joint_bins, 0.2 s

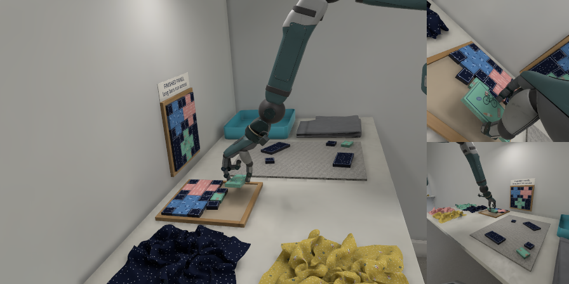R joints 20 65 95 -16 1, 626 -193 65, 0 1 -100, 93 -36 0, 28, tips 15 17 125, 15 76 126, 6 43 70. Torso joints 796. Base. Camera 685 837 518, 0 -95 -30, -99 3 -10

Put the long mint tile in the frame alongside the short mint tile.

120 134 124 125 136 34 128 128 128 128 128 128 128 128 128 128 128 128 128
